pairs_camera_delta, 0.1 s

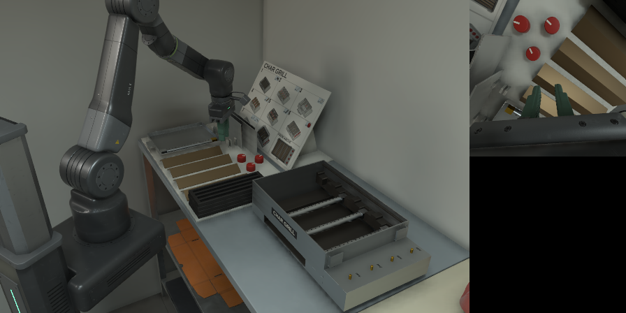R -37 -73 1429, 4 86 51, -37 49 -79, 22. Base. Camera 1603, -2 -87 -48

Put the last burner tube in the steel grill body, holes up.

position x=-37 y=-18 z=+49 rotation rx=-1.4 ry=-17.8 rz=-9.1 | base forward=+0 left=+0 turn_left=+0.0
